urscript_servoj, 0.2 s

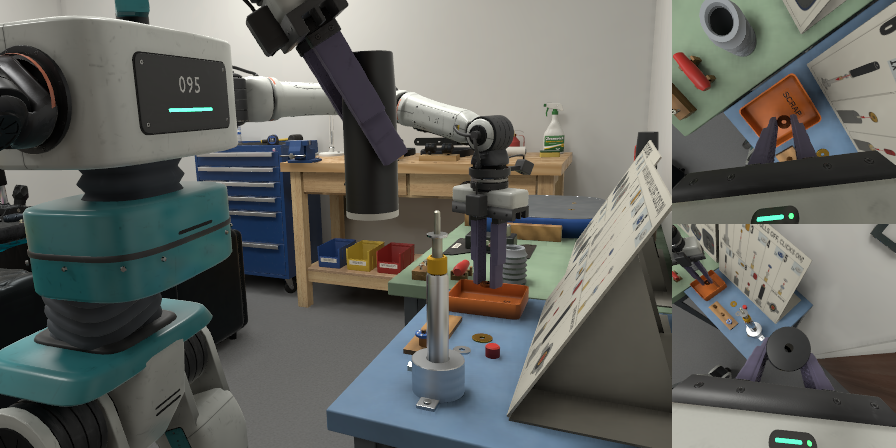R joints 137 51 -109 123 -75 67 -139, 443 -135 1132, 43 25 -87, 50 -86 0, 49. L joints 90 54 -104 86 -89 77 -91, 507 343 856, 0 1 -100, 84 -54 -1, 25. Torso joints 367. Base. Camera 580 -641 1167, -34 92 -20, 94 33 -4
servoj([2.3867, 0.8872, -1.9031, 2.1393, -1.3149, 1.1719, -2.4326]) # right
rq_move(157) # right
servoj([1.5674, 0.9341, -1.8093, 1.4968, -1.5613, 1.3364, -1.5845]) # left
rq_move(206) # left
set_torso([0.367])
set_base([0.000, 0.000, 0.0000])

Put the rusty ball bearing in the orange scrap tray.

servoj([2.3881, 0.8867, -1.9015, 2.1383, -1.3128, 1.1737, -2.4329]) # right
rq_move(177) # right
servoj([1.5493, 0.9304, -1.8126, 1.4921, -1.5691, 1.3177, -1.5838]) # left
rq_move(255) # left
set_base([0.000, 0.000, -0.0001])
